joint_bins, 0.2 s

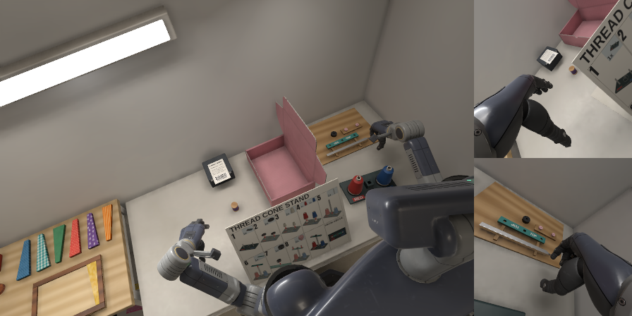R joints 72 30 -53 93 25 -72 0, 497 -422 116, 2 -1 -100, 97 -25 2, 30, tips 15 13 125, 15 72 126, 6 44 74, -10 41 66, -21 40 59. L joints 50 29 -5 107 42 -115 -46, 400 380 218, 0 0 -100, -90 43 0, 96, tips 15 12 123, 21 -106 124, 4 -106 125, -13 -107 122, -28 -104 102. Torso joints 646. Base. Camera 16 249 1151, 56 -10 -82, -41 -89 -18

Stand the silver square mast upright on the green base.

110 149 133 89 152 151 108 54 128 133 128 128 126 128 128 128 128 128 128 128 128 128 128 128 128 128 128 128 128 128 255 128 128 128 128 128 128 128 128 128 128 128 128 128 128 128 128 128 128 128
